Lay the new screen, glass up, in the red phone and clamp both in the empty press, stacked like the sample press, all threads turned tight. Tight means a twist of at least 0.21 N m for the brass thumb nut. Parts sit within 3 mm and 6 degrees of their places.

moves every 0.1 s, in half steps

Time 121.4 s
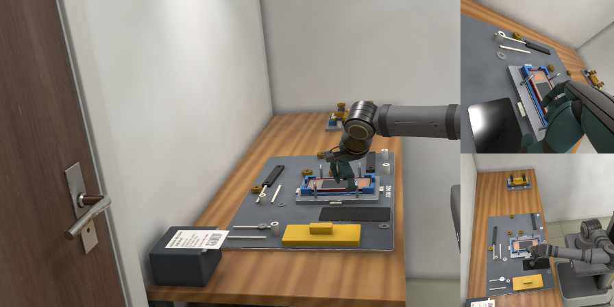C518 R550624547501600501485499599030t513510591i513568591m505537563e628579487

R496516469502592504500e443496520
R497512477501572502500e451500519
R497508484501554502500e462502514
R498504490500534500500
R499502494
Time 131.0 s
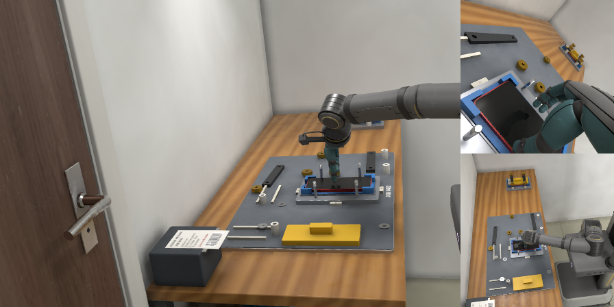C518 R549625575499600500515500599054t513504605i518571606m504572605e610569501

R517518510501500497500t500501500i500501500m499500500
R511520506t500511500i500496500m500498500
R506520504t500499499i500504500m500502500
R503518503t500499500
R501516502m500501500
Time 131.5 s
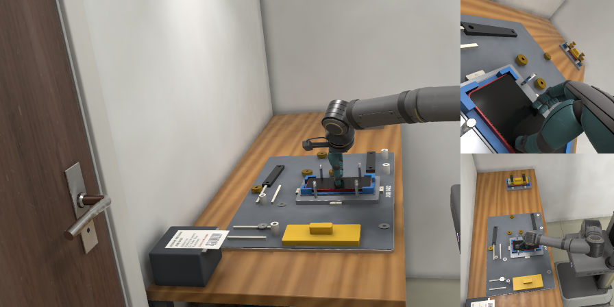C518 R551629576500600501515499599048t513509605i518570605m504571605e610570500

R501512502t500498500i500501500
hold
R501506502
hold
R499506498
hold
R498506496
R498506494497500499500m500500501
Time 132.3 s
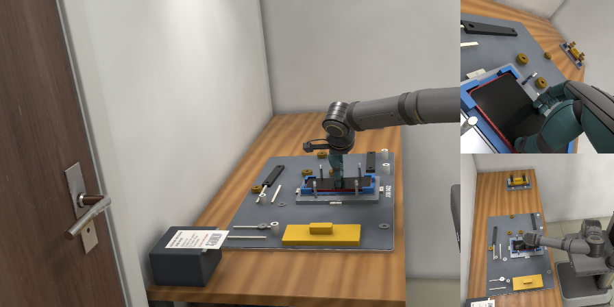C518 R551629576499600501515499599050t513509604i518571605m504571605e610570500

Rt500499500
hold
R498504496
hold
R499500498
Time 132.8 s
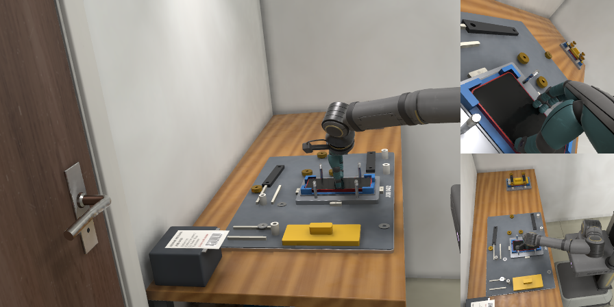C518 R551629575500600501515499599051t513508604i518571605m503572605e610570500

R498492501m500497500
R498484501
R498472501
R501460502m499500500
R501456502m500501500
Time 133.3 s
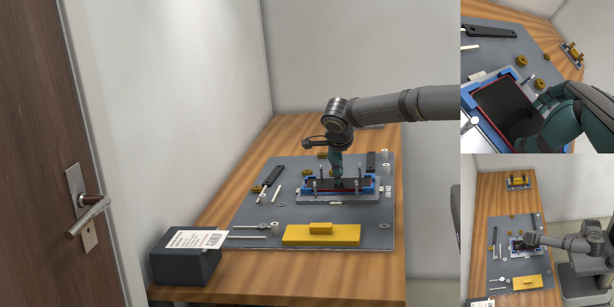C518 R551627575500600500515500599050t513508604i518571605m503570605e611569500

R501458502
R501466502
R501476502
R501486502
hold
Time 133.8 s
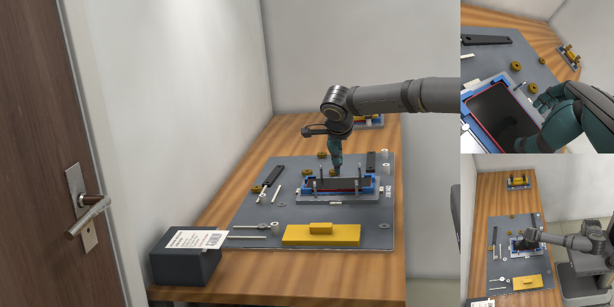C518 R551620575500600500515500599050t513508604i518571605m503571605e612567501

hold
hold
R492498482500486500500t500498500i500502500m500502500
R485498461500470500500t500496500i500504500m500505500
R474496429500446500500m500504500
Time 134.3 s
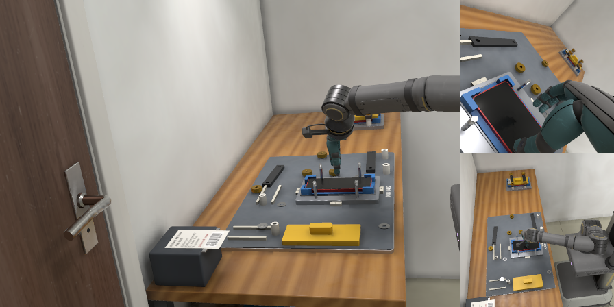C518 R550619572500600500510500600053t512506604i518572605m503572605e614566500

R466494406500428500500
R460496386500414500500
R458496376500406500500
R456500371500402500500
R454502367500400500500
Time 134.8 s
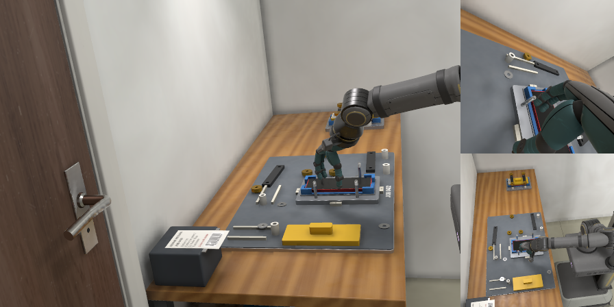C518 R542619549500600501451499587058t512504604i518575605m503575605e628560499

R452504368500400500500
R453506370500402500500
R456506377498408501500
R461504388498416501500
R469502413498434501500
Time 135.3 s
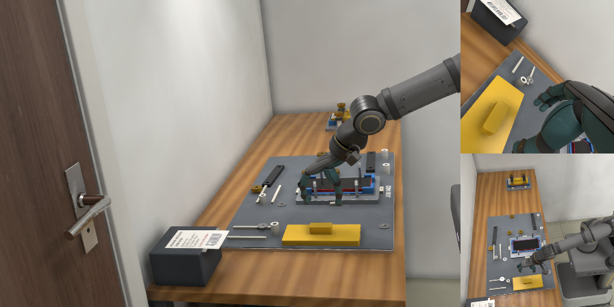C518 R534620525500600501409500542058t512504604i518575605m503575605e634551508

R478500438498452501500
R487500464498470501500
R491498480
hold
hold
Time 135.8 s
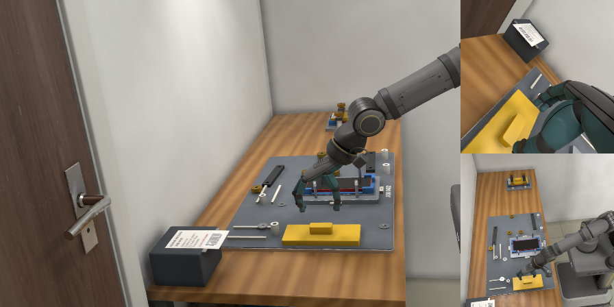C518 R532620518499600501403499526058t512504604i518575605m503575605e632548513

hold
hold
R501516502499498498500
R501534502
R502552504
R500560504
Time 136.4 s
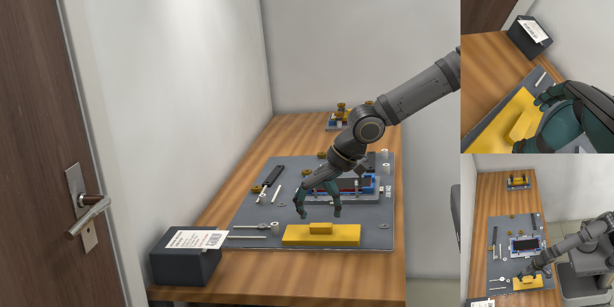C518 R532625518500600500403500525058t512504604i518575605m503575605e631548513

R500556504
R499544503
R499528503
R501514502
hold
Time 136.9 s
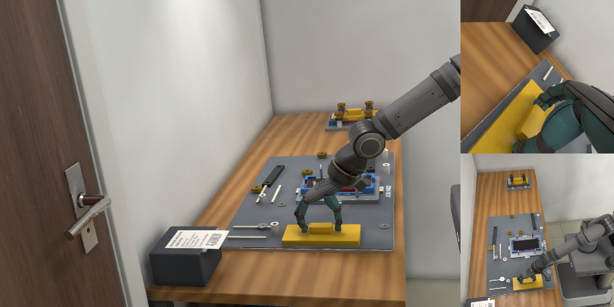C518 R532632518500600500403500525058t512504604i518575605m503575605e628550511

hold
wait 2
Rt500505500i500495500m500495500
hold
Rt500505500i500495500m500495500
Rt500505500i500495500m500495500
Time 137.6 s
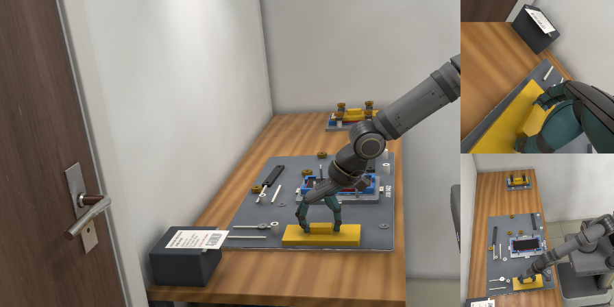C518 R532632518500600500403500525050t512508604i518570605m503571605e628550511

Rt500504500i500495500m500495500
Rt500504500i500498500m500495500
Ri500498500m500499500
Rt501511499i500495499m500498499
Rt501517498i500490499m500496499
hold
R499490503t501517497i499489499m500493499
